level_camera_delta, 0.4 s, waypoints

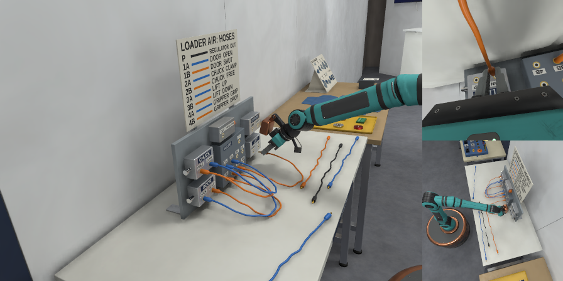R 193 581 1319, -60 71 37, -52 0 -85, 13. Camera 650, -3 36 93, 100 8 0

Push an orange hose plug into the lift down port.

R487500506500498500487
